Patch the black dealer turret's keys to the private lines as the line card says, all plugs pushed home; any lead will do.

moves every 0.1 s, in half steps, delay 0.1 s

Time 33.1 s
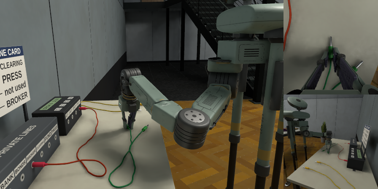C515 R481599496489595528592499538014e534568406

R487470479500484500500
R477460458500476500500
R464456437502470501500
R455460422500468500500
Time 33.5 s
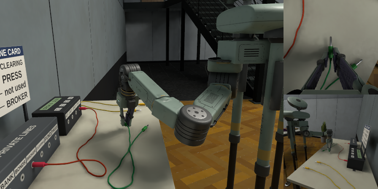C515 R478593491486595527588499548014e535564404

R450472413500468500500
R448482408499468502500
R447492407499468502500
R448498408499466502500e516502493
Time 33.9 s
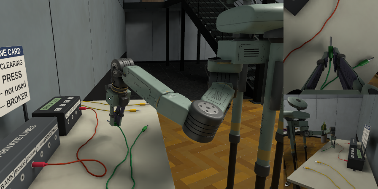C515 R467587473479595523573499568014e542560400

R447502407500466500500e512502495
R448502408500466500500
R448500408499466502500
R448500408499466502500
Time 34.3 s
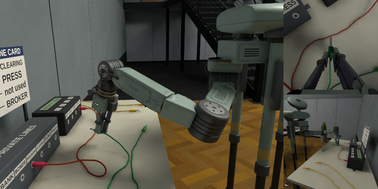C515 R456586453475595518554499584014e544559399

R447502407497466500500
R448502408497466500500
R447502410499466502500
R447506420499468502500
